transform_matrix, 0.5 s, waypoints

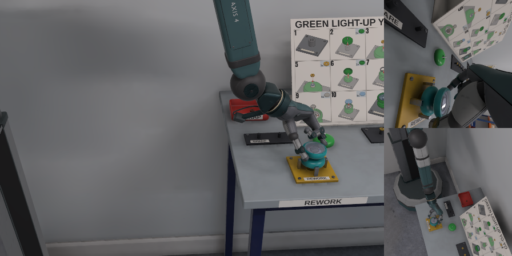R 673 -72 64, 36 -51 -78, 83 56 1, 44, tips 15 6 124, 15 87 126, 6 43 74. Camera 263 -808 627, 14 83 -53, 98 -17 -2
matrix: -0.436 0.826 0.356 0.673 0.649 0.563 -0.511 -0.072 -0.623 0.008 -0.782 0.064; gripper: 0.044; thumb: 0.015 0.006 0.124; index: 0.015 0.087 0.126; middle: 0.006 0.043 0.074

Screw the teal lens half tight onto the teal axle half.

matrix: -0.403 0.740 0.539 0.671 0.440 0.673 -0.595 -0.071 -0.803 -0.002 -0.597 0.062; thumb: 0.015 0.007 0.124; middle: 0.006 0.044 0.074
